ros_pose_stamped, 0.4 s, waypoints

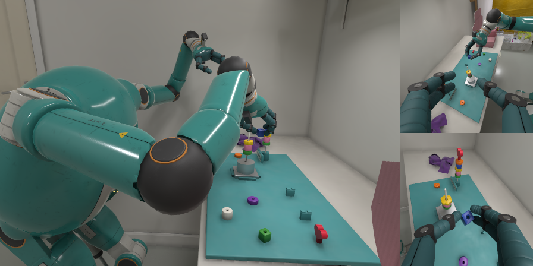R 543 40 194, 38 63 -68, 92 -32 21, 17, tips 0 -17 145, 12 15 145, -12 18 146. L 396 278 364, 51 -68 -52, -86 -46 -23, 40, tips 0 29 146, 12 -28 147, -12 -28 147. Base. Camera 441 -626 362, -11 96 -27, 99 12 2
right_pose: {position: {x: 0.5430, y: 0.0405, z: 0.1945}, orientation: {x: -0.723, y: -0.564, z: -0.372, w: 0.144}}
right_gripper: {position: 0.0170}
right_thumb: {thumb_x: 0.0000, thumb_y: -0.0174, thumb_z: 0.1453}
right_index: {index_x: 0.0115, index_y: 0.0149, index_z: 0.1454}
right_middle: {middle_x: -0.0115, middle_y: 0.0185, middle_z: 0.1464}
left_pose: {position: {x: 0.3962, y: 0.2782, z: 0.3639}, orientation: {x: 0.719, y: -0.495, z: 0.461, w: 0.158}}
left_gripper: {position: 0.0401}
left_thumb: {thumb_x: 0.0000, thumb_y: 0.0292, thumb_z: 0.1455}
left_index: {index_x: 0.0115, index_y: -0.0277, index_z: 0.1467}
left_middle: {middle_x: -0.0115, middle_y: -0.0283, middle_z: 0.1467}
base: {forward: 0.0000, left: 0.0000, turn_left: 0.000}

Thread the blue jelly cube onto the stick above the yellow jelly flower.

right_pose: {position: {x: 0.4943, y: 0.0848, z: 0.2102}, orientation: {x: -0.776, y: -0.491, z: -0.379, w: 0.110}}
right_gripper: {position: 0.0008}
right_thumb: {thumb_x: 0.0000, thumb_y: -0.0149, thumb_z: 0.1442}
right_index: {index_x: 0.0115, index_y: 0.0142, index_z: 0.1453}
right_middle: {middle_x: -0.0115, middle_y: 0.0136, middle_z: 0.1454}
left_pose: {position: {x: 0.3963, y: 0.2787, z: 0.3638}, orientation: {x: 0.720, y: -0.494, z: 0.461, w: 0.158}}
left_gripper: {position: 0.0399}
left_thumb: {thumb_x: 0.0000, thumb_y: 0.0290, thumb_z: 0.1455}
left_index: {index_x: 0.0115, index_y: -0.0276, index_z: 0.1467}
left_middle: {middle_x: -0.0115, middle_y: -0.0281, middle_z: 0.1467}
